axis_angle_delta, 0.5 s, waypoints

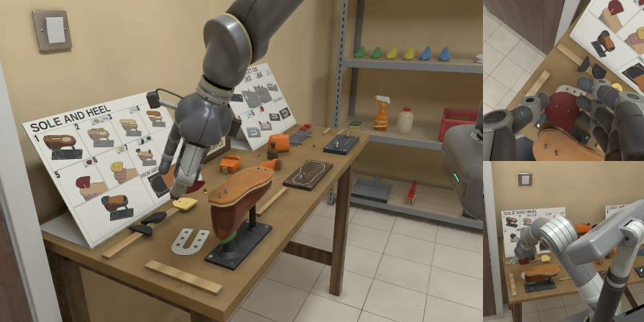R 641 125 182, 43 -1 -90, 34 -92 18, 41, tips 0 -35 176, 30 28 178, 0 30 177, -30 34 178. Base. Camera 327 727 471, 28 -89 -36, -96 -29 -2

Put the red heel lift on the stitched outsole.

position: -2.6 -0.6 1.6; rotation: -0.06 -0.11 -0.99 11.5; gripper: 3.7; thumb: 0.0 0.3 -0.1; index: 0.0 0.0 0.0; middle: 0.0 0.1 0.0; ring: 0.0 -0.4 -0.1
base: 0.0 0.0 0.0
